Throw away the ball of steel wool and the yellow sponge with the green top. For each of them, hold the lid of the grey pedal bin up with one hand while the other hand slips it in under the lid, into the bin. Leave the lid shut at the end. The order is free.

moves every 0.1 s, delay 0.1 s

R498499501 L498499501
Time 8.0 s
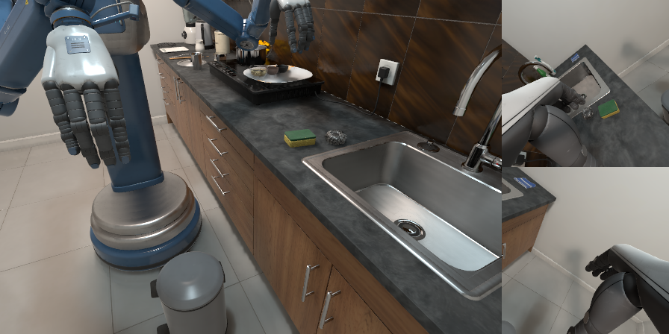C533 R433560373500600500543500410136t521485675i530648677m506649678r482650673l460647646e328556430 L526541516500600501457499590136t521515675i530352677m506351678r482350673l460353646e494548627

R499502501500500499500t500503501i500497501m500496500r500496500l500497501 L499499500t500497501i500503501m500504500r500504500l500503501
R500507501501501498500t500507501i500493501m500493500r500493500l500495503e497500499 L500499499500501500500t500493501i500507501m500507500r500507500l500505503
R502517501502502496500t500510501i500490501m500490500r500490500l500493504e489500496 L502499497500502500500t500490501i500510501m500510500r500510500l500507504
R503527501503503494500t500510500i500490500m500490500r500490500e481500494 L503499495500503500500t500490500i500510500m500510500r500510500
R503539502505504492500t500510500i500491500m500489500r500490500l501494503e481509502 L506499493500504500500t500490500i500509500m500511500r500511500l501506503
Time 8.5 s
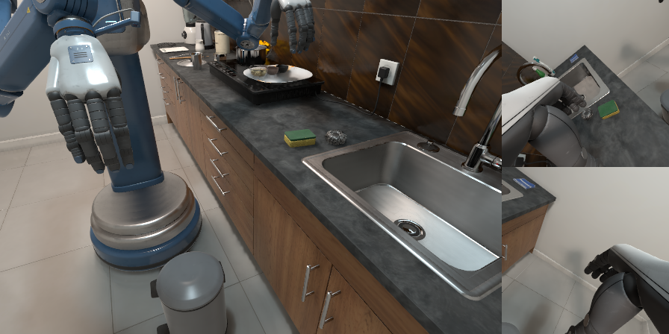C533 R434565373503600502541500409124t521494677i530639678m506640678r482640673l460641649e325556430 L527541515499600501459499591125t522506677i530361678m506360678r482359673l460359649e494547627

R503548503507506490500t500510500i500490500m500489500r500490500l501494503e486521514 L509499491499505499500t500499500i500499500m500501500r500505500l501505502
R502555505508507489500t500511500i500490500m500489500r500489500l500492503e489529523 L511500488499507499500t500490501i500505500m500503500r500505500l500506503
R500556505508508489500t500511500i500490500m500490500r500489500l500491503e488528523 L513501487499508500500t500497500i500501500m500502500r500502500l499500500
R496556505509508490500t500511500i500490500m500490500r500489500l500493503e482519514 L515500485499508500500t500496500i500503500m500505500r500503500l500501500
R492556505510509491500t500511500i500489500m500489500r500490500l500492501e482517513 L516501483499509500500m500501500l500501501
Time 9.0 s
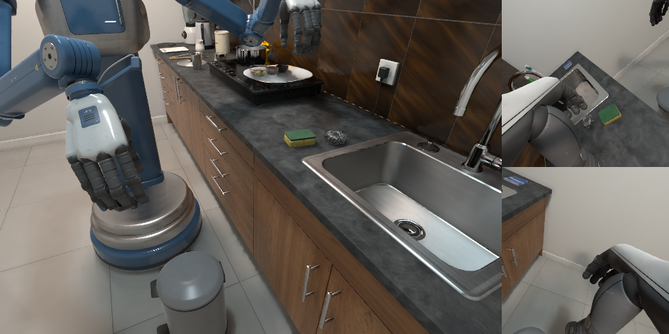C533 R437592375521597514531507405091t521510677i530623678m506623678r482623673l461629654e316566436 L534542508499600501470499596107t522496677i530368678m506368678r482369673l461367653e499543624

R488555504511510492500t500510500i500489500m500489500r500490500l500491501e486520519 L516501482499510499500t500488500i500507500m500503500
R486555506512510493500t500510500i500489500m500489500r500489500l500490500e491522523 L517501482499510499500t499500500i500500499m500502500
R483554507513511494500t500509500i500489500m500489500r500489500l500491500e492520522 L517501483499510499500t500501500i500499500m500501500
R480553507514511495500t500509500i500489500m500489500r500489500l500490500e492517520 L516501483499510500500t500506500i500499500
R476551507515511496500t500509500i500494500m500495500r500495500l500490500 L516501483498510500500l500501501
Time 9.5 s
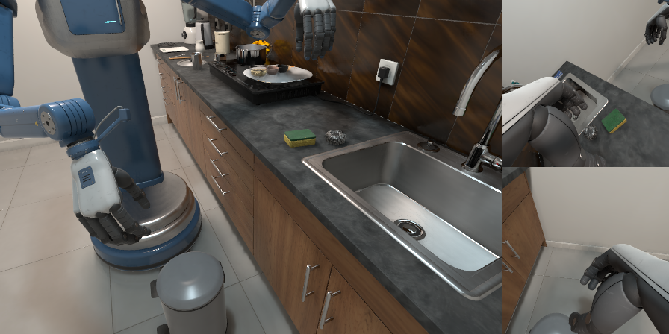C533 R430624379537587532514529405054t521527677i530603678m506603678r482604673l461612655e307578448 L544544498499600501491498600104t521495677i530369678m506371678r482370673l460368653e508531618

R474548507515511497500t500508500i500494500m500495500r500495500l500490500 L516501482498510499500
R472545508515511499500t500501500m500498500r500496500l500492500 L516501482498510499500l501500500
R471542507515511500500t501511498i500490498m500494499 L516501483499510499500l500499500
R471539507515510500500t500501500i500499500m500498500l500499500 L516502484499510499500
R471537508516510500500t500504500i500499500m500499500 L516502484498510500500
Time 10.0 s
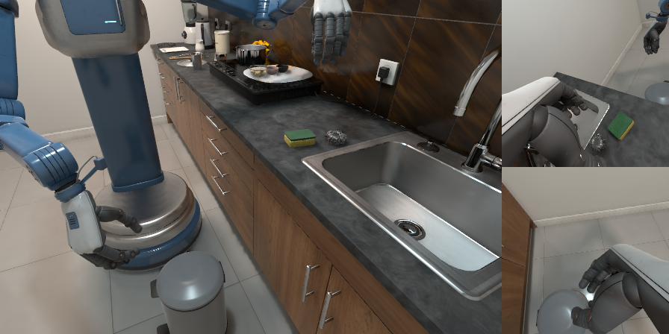C533 R418646383547575546499553415036t522538676i530593677m506597677r482598673l461601655e303583454 L553545489499600501509499600104t521496677i530371678m506370678r482370673l461368653e514523612

R471535509516510501500t499497501i500504501 L516502484498509500500
R470533509516510501500 L516502484499509500500
R471531508516509501500 L515503485499510499500
R472531508516509501500 L514503485499510499500
R474530509516509501500 L513503486499510499500
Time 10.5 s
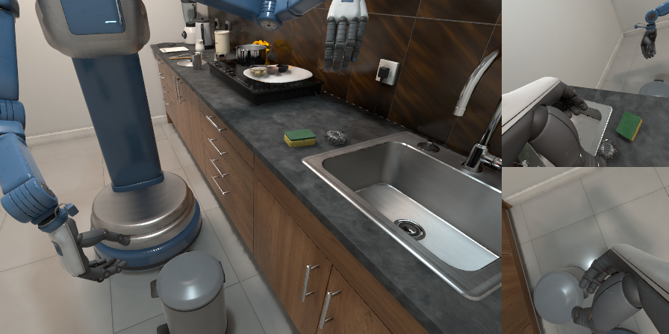C533 R403664388556559558485576437039t521536677i530597678m506597678r482598673l461601655e301586458 L563547481499600500527500596104t521496677i530371678m506370678r482370673l461369654e519522597

R475529510516510501500 L513502487499509499500
R478528510516510501500 L511502489500508499500
R482529511515510501500 L508502491500506499500
R487526509513509500500 L506501493500505499500
R492523509511508500500 L505501495500504499500
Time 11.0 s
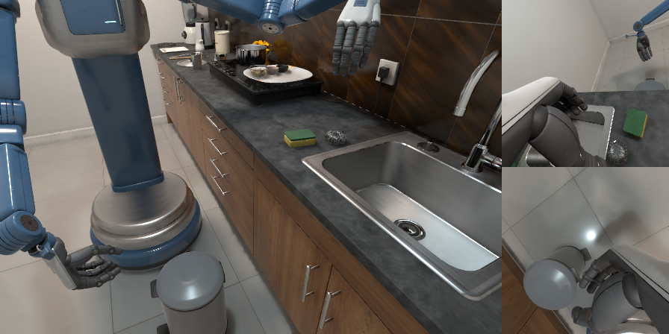C533 R392681394568540561475592468039t521536677i530597678m506597678r482598673l461601655e305585457 L570550474499600500542501591104t521496677i530371678m506370678r482370673l461369654e521523579

R497516506508506500500 L503499497500503500500
R499510505505504500500 L501500498500502500500
R499504503
R499501502500501501500
hold
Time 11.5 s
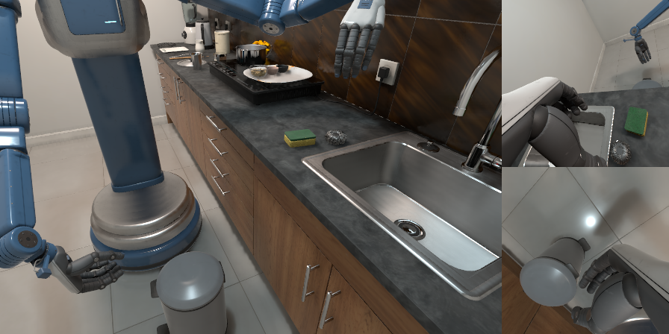C533 R392686396573533560474594479039t521536677i530597678m506597678r482598673l461601655e309583455 L571550473498600500545501589104t521496677i530371678m506370678r482370673l461369654e521523576

hold
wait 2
L498498501
R499497500 L497497501
hold
L498497501
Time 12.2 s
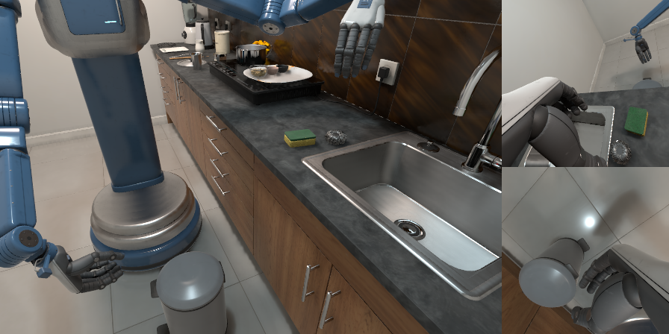C533 R392686395573534560473594479039t521536677i530597678m506597678r482598673l461601655e308583456 L571550473499600500545501589104t521496677i530371678m506370678r482370673l461369654e521523576

hold
hold
L498499501
R499502501e502501495 L498502501e500505495
R499509501e502507495 L498508501e500512495
R499516501e503515496 L498516501e500519495
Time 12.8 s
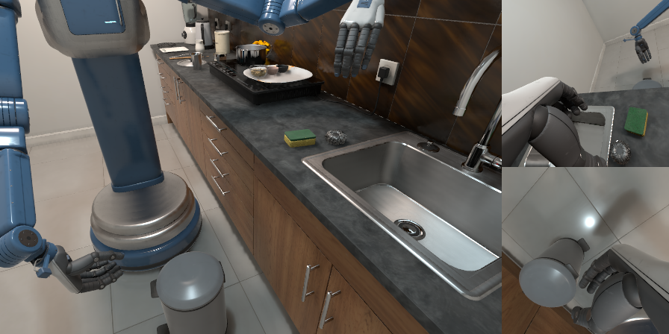C533 R392686395573534560473594479039t521536677i530597678m506597678r482598673l461601655e308584455 L571550473499600500545501589104t521496677i530371678m506370678r482370673l461369654e521524576

R499521500e505517495 L499522500e499523495
R499526500e509516493 L499526501e499525496
R499525500e509516494 L498525501e499524496
R499522501e506518497 L498521501e500523495
R499519501e503519498 L498518501e500522495
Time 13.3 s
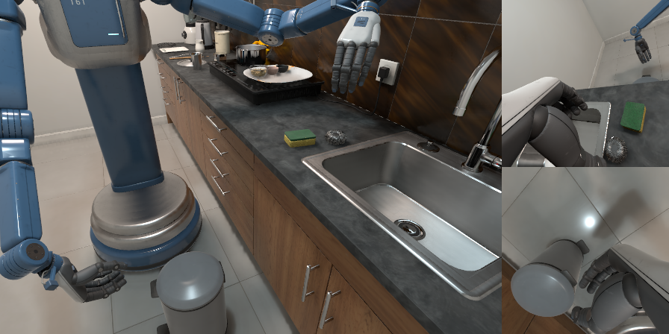C533 R392698395573534560474594479039t521536677i530597678m506597678r482598673l461601655e309593454 L571563473499600500545501589104t521496677i530371678m506370678r482370673l461369654e521535576

R499519501e503519498 L498518501e500521495
R499519501e503519497 L499519501e500522495
R499521501e504519497 L499520500e500522494
R500521501e504519497 L499520500e500523495
R500520501e504519497 L498520501e500523495
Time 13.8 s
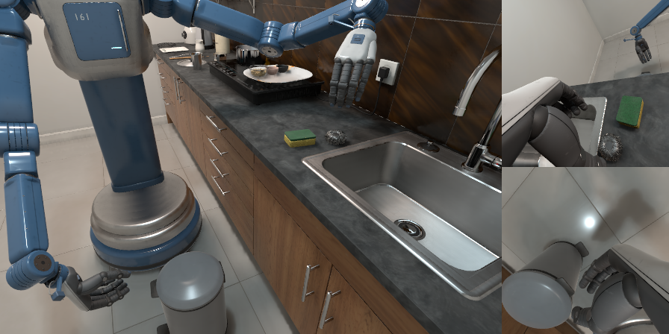C533 R392710395573534560473594479039t521536677i530597678m506597678r482598673l461601655e309605454 L571574473499600500545501589104t521496677i530371678m506370678r482370673l461369654e521546576

R499518500e503519498 L498518501e500522495
R499517501e502520498 L498517501e500521495
R499514501e499521500 L499514501e501520494
R499508501e500514500 L499508501e500514494
R499502500e503504498
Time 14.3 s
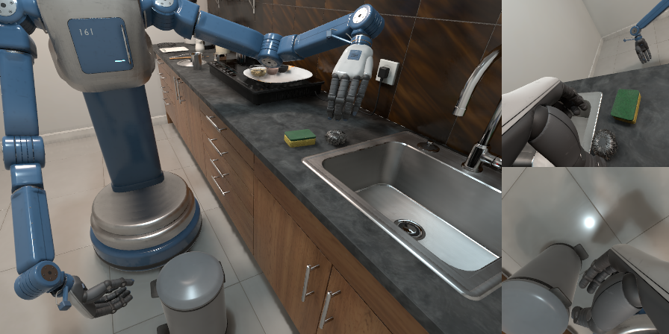C533 R392720396573534560473594479039t521536677i530597678m506597678r482598673l461601655e308617455 L571584473499600500545501589104t521496677i530371678m506370678r482370673l461369654e521557576

hold
hold
hold
hold
Le501496499
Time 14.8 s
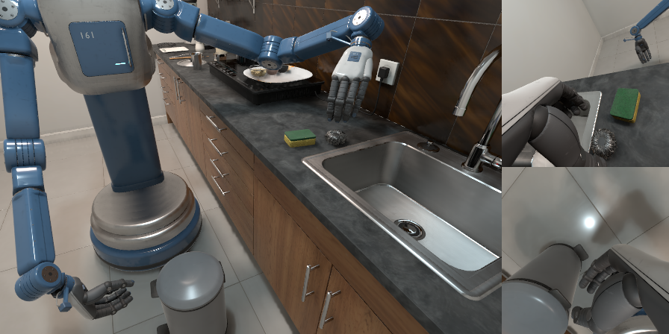C533 R392721396573534560473594479039t521536677i530597678m506597678r482598673l461601655e308619455 L571585473499600500545501589104t521496677i530371678m506370678r482370673l461369654e521559576

L498498500e503490503
Le504485507
Le505483507
L499498501499500500500e504484507
Le504484506
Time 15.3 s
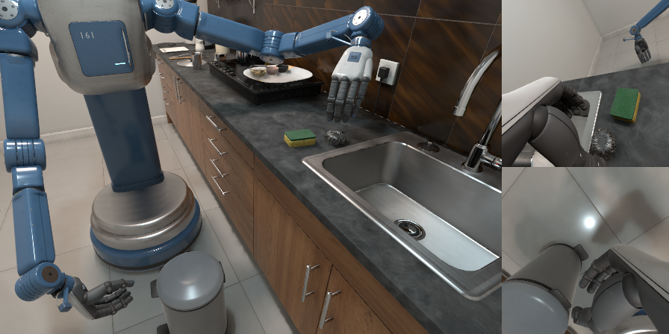C533 R392721395573534560473594479039t521536677i530597678m506597678r482598673l461601655e308619455 L571585473499600500545500589104t521496677i530371678m506370678r482370673l461369654e523553579

Le503485505
Le503486503
Le503485502
Le503485502
L499498500e503485500
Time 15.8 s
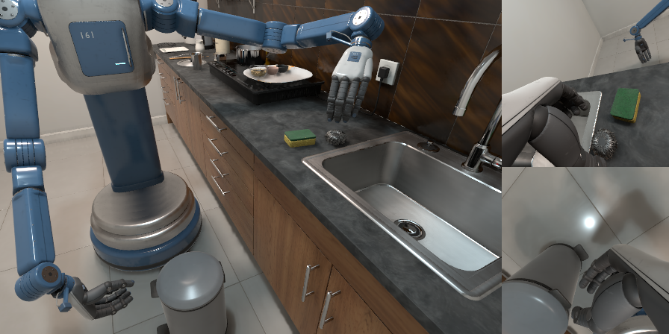C533 R392721395573534560473594479039t521536677i530597678m506597678r482598673l461601655e308618455 L571585473499600500545501589104t521496677i530371678m506370678r482370673l461369654e525543584

Le502487500
L498497500e502488499
Le502490498
Le501490499
Le501491498
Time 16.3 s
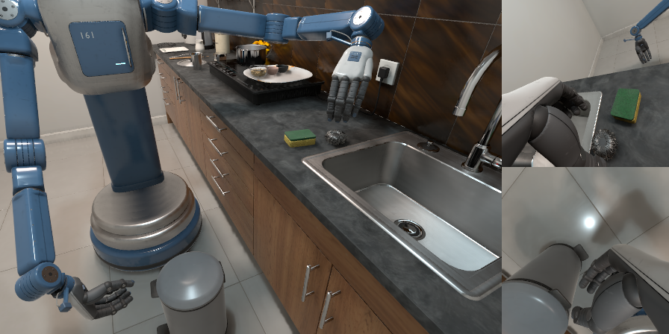C533 R392721395573534560473594479039t521536677i530597678m506597678r482598673l461601655e308619455 L571585473499600500545501589104t521496677i530371678m506370678r482370673l461369654e526536586

Le501490498
Le501491497
Le501490497
Le501489497
L499498500500500499500
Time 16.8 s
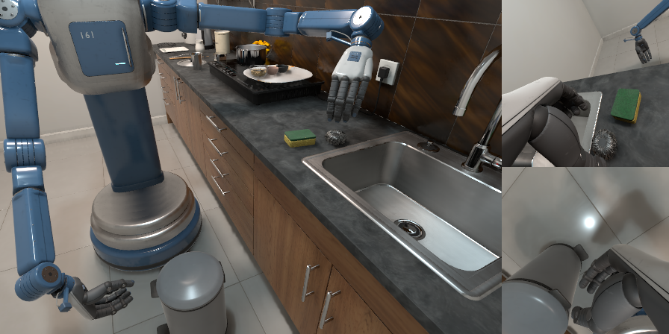C533 R392721395573534560473594479039t521536677i530597678m506597678r482598673l461601655e308618455 L571585473498600500545501589104t521496677i530371678m506370678r482370673l461369654e526529587

Le501491496
hold
Le501491496
Le501489496
hold
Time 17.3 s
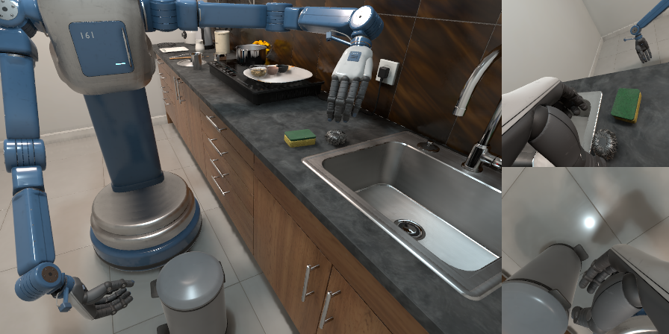C533 R392721396573534560473594479039t521536677i530597678m506597678r482598673l461601655e308619455 L571585473499600500545501589104t521496677i530371678m506370678r482370673l461369654e526524588

Re504498496 Le501491495
Le500490494
Re503498497 Le501489494
Le500490494
Le500491494
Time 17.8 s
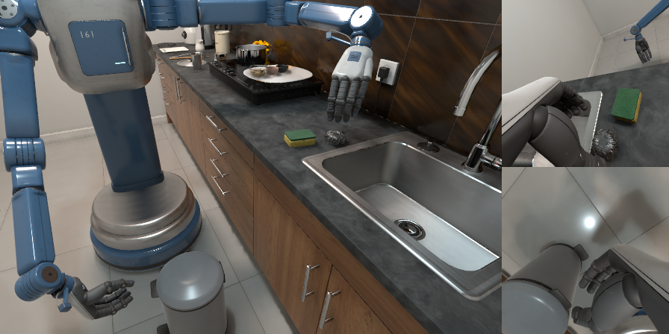C533 R392721395573534560474594478039t521536677i530597678m506597678r482598673l461601655e308618455 L571585473499600500545501589104t521496677i530371678m506370678r482370673l461369654e526518588

L498497500e500491494
Le500489493
Le500489493
Le500488492
hold
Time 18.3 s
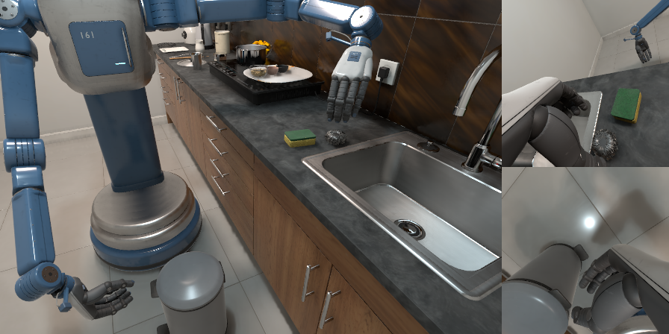C533 R392721395573534560473594479039t521536677i530597678m506597678r482598673l461601655e308618455 L571585473499600500545501589104t521496677i530371678m506370678r482370673l461369654e526513587

Le500493493
hold
hold
hold
hold
R503502502 L499502501t500502500m500501500r500501500l500501500
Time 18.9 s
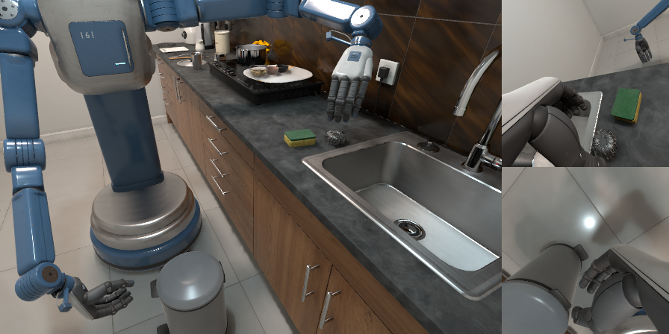C533 R392721395573534560473594479039t521536677i530597678m506597678r482598673l461601655e308618455 L571585473499600500545501589104t521496677i530371678m506370678r482370673l461369654e526510587

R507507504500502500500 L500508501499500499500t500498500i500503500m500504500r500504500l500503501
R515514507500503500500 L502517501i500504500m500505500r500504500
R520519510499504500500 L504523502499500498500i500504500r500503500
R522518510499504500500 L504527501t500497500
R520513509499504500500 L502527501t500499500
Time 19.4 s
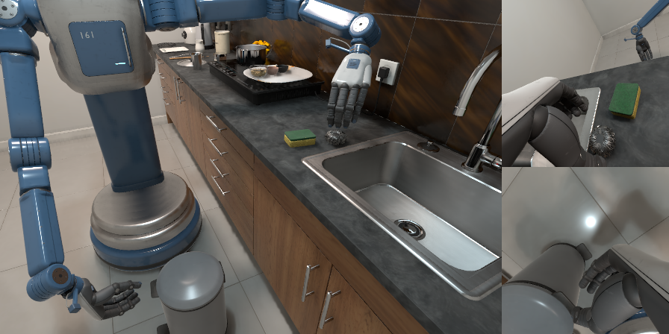C533 R399728399575534557473594480039t521536677i530597678m506597678r482598673l461601655e317617454 L573594473501600499545501589098t521494677i530375678m506375678r482374673l461375655e526513586

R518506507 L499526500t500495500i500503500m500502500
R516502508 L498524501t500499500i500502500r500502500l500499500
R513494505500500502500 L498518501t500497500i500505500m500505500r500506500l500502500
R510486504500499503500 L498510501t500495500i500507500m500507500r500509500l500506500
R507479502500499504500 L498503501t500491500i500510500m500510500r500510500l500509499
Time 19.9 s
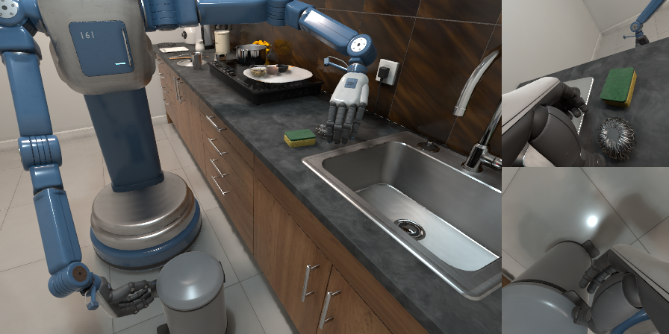C533 R408730402576534555472594480039t521536677i530597678m506597678r482598673l461601655e322616455 L573606473501600499545501589092t522491677i530378678m506378678r482377673l461375656e527516584

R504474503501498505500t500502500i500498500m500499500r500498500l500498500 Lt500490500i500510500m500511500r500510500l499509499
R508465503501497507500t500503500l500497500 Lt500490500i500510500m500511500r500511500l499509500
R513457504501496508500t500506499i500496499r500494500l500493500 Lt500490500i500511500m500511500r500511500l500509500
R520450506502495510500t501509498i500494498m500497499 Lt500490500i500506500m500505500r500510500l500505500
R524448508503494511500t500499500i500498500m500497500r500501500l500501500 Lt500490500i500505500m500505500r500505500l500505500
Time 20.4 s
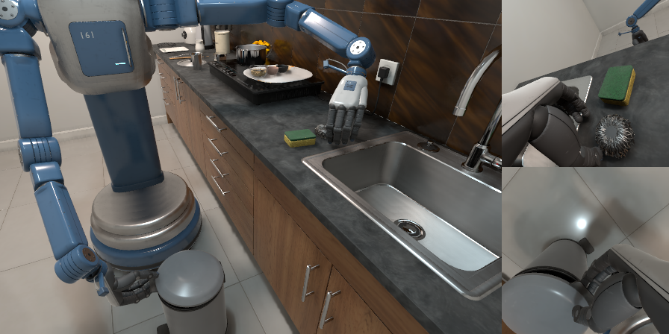C533 R412716403570544557461590479036t521539677i530596678m506597678r482595673l461598655e317620460 L573608473501600498545501589061t522477677i530394678m506395678r482394673l461391655e527517584

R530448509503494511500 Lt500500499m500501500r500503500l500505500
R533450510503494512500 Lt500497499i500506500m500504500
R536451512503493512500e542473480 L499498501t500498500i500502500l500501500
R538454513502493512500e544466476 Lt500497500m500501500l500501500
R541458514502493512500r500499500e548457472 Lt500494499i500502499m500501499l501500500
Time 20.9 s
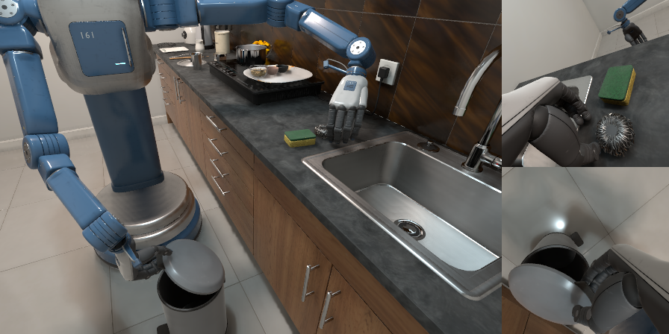C533 R428688409551557564442578477035t521538676i530596679m506594678r482596673l460598655e333610452 L573608473501600498545501589046t522468677i530401678m506401678r483400673l461397655e527517584

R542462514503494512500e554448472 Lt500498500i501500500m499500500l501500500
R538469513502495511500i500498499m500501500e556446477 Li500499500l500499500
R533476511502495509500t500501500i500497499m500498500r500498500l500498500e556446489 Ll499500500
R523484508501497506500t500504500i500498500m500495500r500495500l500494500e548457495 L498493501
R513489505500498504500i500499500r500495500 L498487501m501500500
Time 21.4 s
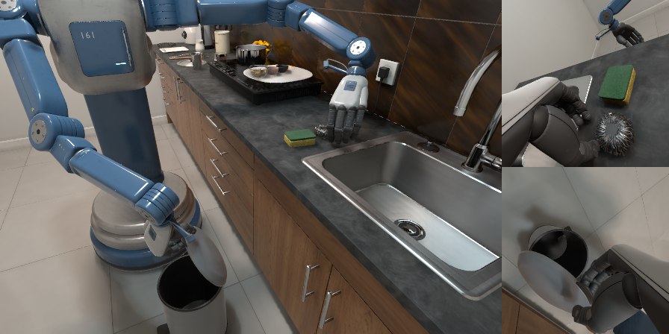C533 R448674416533563570430566474033t521539676i530594678m506593678r482594673l460597655e358586443 L573608473501600498545501589044t522466677i530401678m505401678r483400673l461397655e527517584

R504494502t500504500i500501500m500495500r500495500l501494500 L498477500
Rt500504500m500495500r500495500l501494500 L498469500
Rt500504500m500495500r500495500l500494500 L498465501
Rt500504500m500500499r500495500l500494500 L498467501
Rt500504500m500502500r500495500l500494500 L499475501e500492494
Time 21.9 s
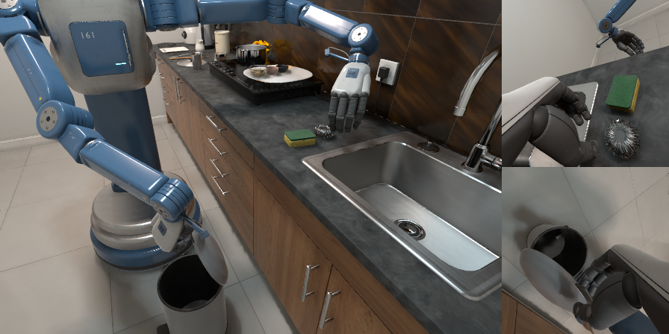C533 R450672417531564570428564473024t521545676i530595678m506586678r482586673l461588655e361584444 L573596473502600498545501589044t522466677i530401678m506401678r483400673l460397655e526515587

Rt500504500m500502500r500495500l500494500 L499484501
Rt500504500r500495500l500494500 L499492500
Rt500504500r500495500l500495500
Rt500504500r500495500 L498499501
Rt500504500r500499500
